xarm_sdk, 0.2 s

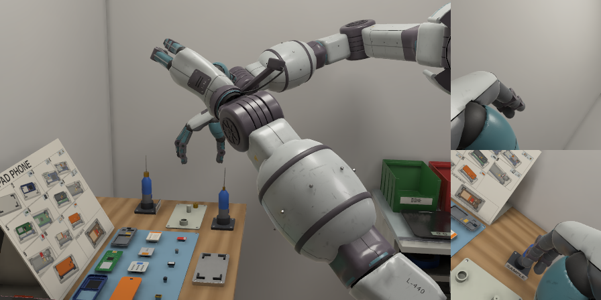R 714 -365 181, -1 1 -100, 99 17 -1, 87, tips 21 7 153, 34 113 155, 9 114 155. L 633 106 516, 16 -99 0, -89 -14 -43, 119, tips 21 14 152, 30 -130 154, 6 -130 154. Base. Camera 423 1155 630, 14 -95 -27, -99 -15 2
right.set_servo_cartesian([714.4, -364.7, 181.0, -179.5, -0.5, 99.5])
right.set_gripper_position(618)
right.move_thumb(21.5, 6.8, 153.4)
right.move_index(33.8, 113.2, 154.6)
right.move_middle(9.1, 114.3, 154.6)
left.set_servo_cartesian([632.9, 105.8, 515.5, -89.7, -64.8, -171.1])
left.set_gripper_position(850)
left.move_thumb(21.4, 13.5, 151.9)
left.move_index(29.9, -129.6, 153.6)
left.move_middle(5.8, -130.1, 154.5)
base.move(0.0, 0.0, 0.0)

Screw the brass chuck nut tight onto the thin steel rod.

right.set_servo_cartesian([730.6, -382.8, 133.0, -179.8, -0.3, 99.4])
right.set_gripper_position(483)
right.move_thumb(21.5, 17.8, 153.4)
right.move_index(33.8, 102.2, 154.6)
right.move_middle(9.1, 103.3, 154.6)
left.set_servo_cartesian([632.8, 106.0, 515.9, -89.6, -64.8, -171.2])
base.move(0.1, 0.1, 0.0)
